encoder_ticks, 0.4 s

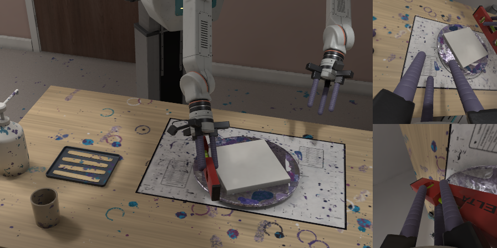R joints 123 -8 -20 88 -7 11 -91, 821 -402 101, 70 -30 -65, -72 -24 -66, 34. L joints 96 31 74 75 105 35 0, 824 19 158, 46 -61 -64, -50 -78 38, 58. Torso joints 704. Camera 1768 -1075 1063, -69 44 -58, 53 85 2
3446,1958,1817,3054,1972,2175,1009,34,3140,2401,2893,2904,3242,2448,2053,58,704

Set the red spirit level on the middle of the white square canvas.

3448,1882,1858,3039,1971,2158,1032,17,3140,2401,2893,2905,3242,2448,2053,58,704
